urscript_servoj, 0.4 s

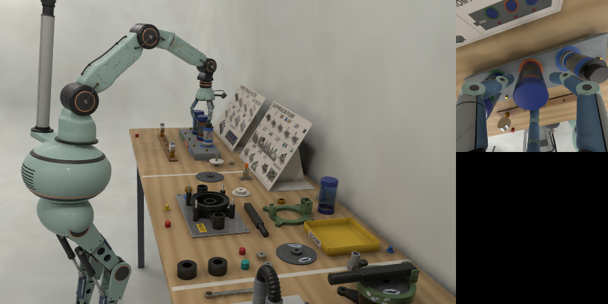R joints 6 37 74 1 62 160, 583 -66 146, -1 0 -100, -97 -23 1, 69, tips 0 -42 146, 38 19 146, -35 26 146. Torso joints 289. Base. Camera -825 -1632 641, 68 67 -30, 71 -70 5
servoj([0.1096, 0.6492, 1.2958, 0.0106, 1.0832, 2.7909])
rq_move(131)
set_thumb([0.000, -0.042, 0.146])
set_index([0.038, 0.019, 0.146])
set_middle([-0.035, 0.026, 0.146])
set_torso([0.289])
set_base([0.000, 0.000, 0.0000])

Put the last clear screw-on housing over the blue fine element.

servoj([0.1011, 0.6212, 1.2436, 0.0080, 1.1621, 2.6704])
rq_move(134)
set_thumb([0.000, -0.041, 0.146])
set_index([0.037, 0.020, 0.146])
set_middle([-0.036, 0.021, 0.147])
set_base([0.000, 0.000, -0.0002])
